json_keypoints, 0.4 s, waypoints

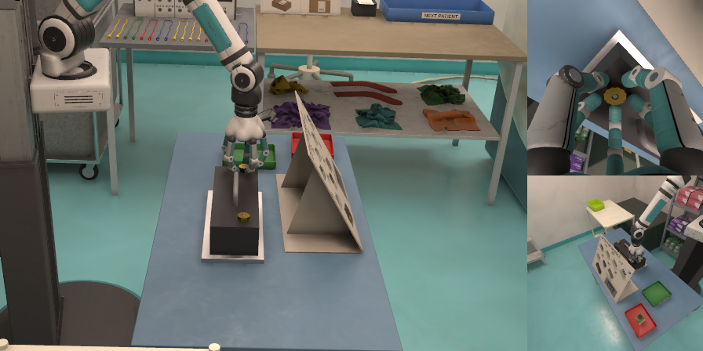R 508 -245 932, 0 0 -100, -33 -94 1, 36, tips 0 -26 147, 25 -8 147, 15 21 146, -16 22 147, -25 -9 146. Base. Camera 204 -1991 1802, 18 87 -45, 98 -18 4
{"arm": {"points": [508.7, -244.3, 1051.7, 517.5, -218.3, 931.5, 498.8, -271.4, 931.9], "thumb": [0.0, -26.1, 146.7], "index": [25.3, -7.9, 146.6], "middle": [14.7, 21.1, 146.4], "ring": [-15.5, 21.6, 146.9], "little": [-25.3, -8.5, 146.5]}, "base": [0.0, 0.0, 0.000]}

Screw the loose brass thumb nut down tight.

{"arm": {"points": [508.5, -245.6, 1051.0, 494.2, -221.1, 931.1, 521.4, -269.9, 930.9], "thumb": [0.0, -25.8, 146.7], "index": [25.0, -7.7, 146.7], "middle": [15.2, 20.7, 147.0], "ring": [-15.5, 21.3, 147.1], "little": [-24.9, -8.3, 146.7]}, "base": [0.0, -0.1, 0.000]}
